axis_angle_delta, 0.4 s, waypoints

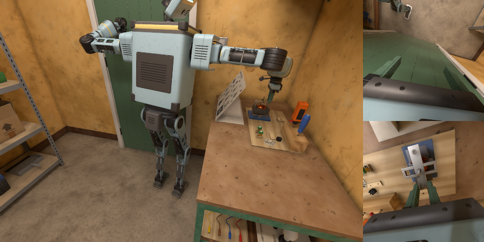R 269 -638 145, 0 0 -100, 98 20 0, 22. L 191 515 368, 1 0 -100, -26 96 0, 110. Base. Camera -931 -560 602, 77 37 -52, 45 -90 1

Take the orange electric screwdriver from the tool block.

right position: -2.0 -1.7 3.2; rotation: 0.00 0.00 -1.00 9.8; gripper: 5.9
base: 0.0 0.0 0.0
